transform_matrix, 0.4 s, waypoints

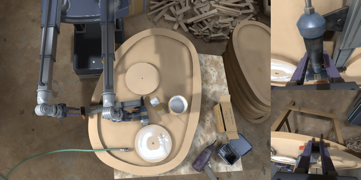R 779 -54 72, -6 58 -81, -99 -11 0, 21. L 820 260 47, -5 40 -91, -99 -12 0, 38. Camera 1052 291 1432, -28 2 -96, 6 100 0
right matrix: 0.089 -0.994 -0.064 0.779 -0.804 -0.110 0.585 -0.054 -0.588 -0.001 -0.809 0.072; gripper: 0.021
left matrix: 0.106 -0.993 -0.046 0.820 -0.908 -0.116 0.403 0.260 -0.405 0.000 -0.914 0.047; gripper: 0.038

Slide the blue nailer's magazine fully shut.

right matrix: 0.094 -0.993 -0.070 0.771 -0.819 -0.117 0.562 0.007 -0.566 0.005 -0.824 0.069
left matrix: 0.103 -0.993 -0.053 0.820 -0.906 -0.116 0.408 0.260 -0.411 0.006 -0.912 0.049; gripper: 0.000
